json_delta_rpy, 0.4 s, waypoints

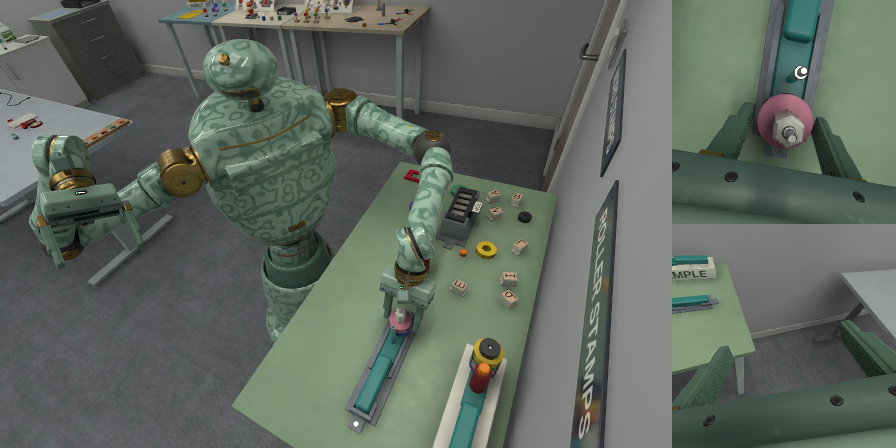R 377 -403 386, 87 3 -49, 25 -88 40, 110. L 618 66 54, 16 -28 -95, -88 -48 0, 61. Base. Camera 962 -195 805, -66 27 -70, 48 87 -12

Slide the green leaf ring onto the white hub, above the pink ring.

{"right": {"position": {"x": 0.0, "y": 0.1, "z": 0.0}}, "left": {"position": {"x": -2.8, "y": 4.3, "z": 15.7}, "rotation": {"roll": 0.0, "pitch": 0.1, "yaw": 0.2}, "grip": 0.60}}
